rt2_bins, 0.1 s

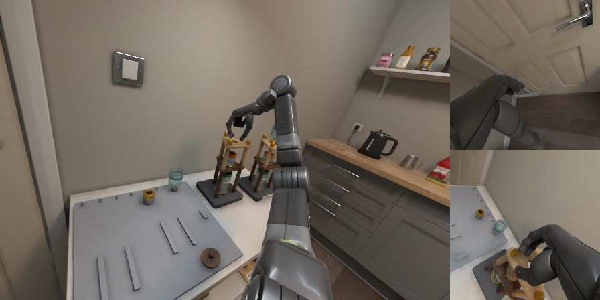R 313 -690 315, 0 0 -100, 100 0 0, 25, tips 15 27 125, 24 67 125, 7 67 126, -10 41 66, -22 40 59. L 569 79 382, 0 0 -100, -100 0 0, 96, tips 15 12 123, 21 -106 124, 4 -106 125, -13 -107 122, -28 -104 102. Base. Head -68 17. Camera 161 -90 498, 27 -89 -37, -90 -37 23

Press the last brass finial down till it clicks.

0 128 128 128 128 128 128 188 128 128 128 128 128 128 128 128 128 128 128 128 128 128 128 128 128 128 128 128 128 0 128 128 128 128 128 128 128 128 128 128 128 128 128 128 128 128 128 128 128 128
